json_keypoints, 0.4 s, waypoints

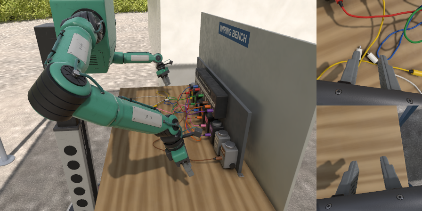R 430 -453 174, 42 0 -91, 0 -100 0, 36. L 460 542 135, 35 -24 -91, -55 -84 0, 30. Base. Camera 280 -1105 755, 6 90 -44, 100 -7 -2
{"right": {"points": [380.0, -452.5, 283.3, 430.2, -424.6, 174.3, 430.5, -480.8, 174.5]}, "left": {"points": [417.1, 570.7, 243.2, 445.7, 521.3, 134.7, 473.4, 563.5, 134.5]}, "base": [0.0, 0.0, 0.000]}

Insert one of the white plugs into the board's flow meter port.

{"right": {"points": [380.1, -452.4, 283.3, 430.3, -424.4, 174.3, 430.6, -480.6, 174.5]}, "left": {"points": [411.4, 604.2, 177.4, 438.6, 554.0, 68.9, 467.4, 595.5, 68.7]}}
